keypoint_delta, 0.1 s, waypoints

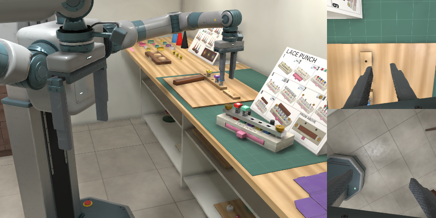R -162 310 634, 0 100 0, -35 0 -94, 128. L 287 466 1481, 0 100 0, -90 0 -43, 40. Base. Camera 1382, 0 39 92, 100 0 0

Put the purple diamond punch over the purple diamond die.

R500500499500501501500501501 L496506568501501502501500501 B500499500
